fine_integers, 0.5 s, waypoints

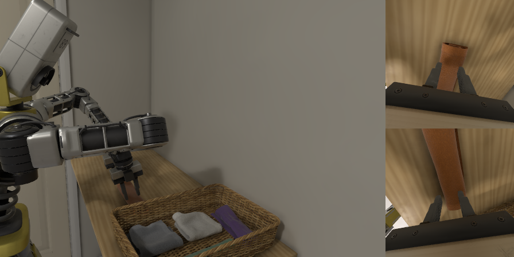R 383 -14 67, 21 -1 -98, 97 -9 21, 36. L 402 151 68, 21 -2 -98, 97 -9 21, 36. Base. Camera 53 -903 532, 55 81 -21, 83 -55 4
38292,-1402,6737,21956,20110,2217,3642,40158,15131,6770,22015,20066,2118,3646,0,0,0

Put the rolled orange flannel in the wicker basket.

38545,-1364,5319,21853,20004,2370,4242,40024,15162,5333,21864,19951,2208,4246,1,-1,2
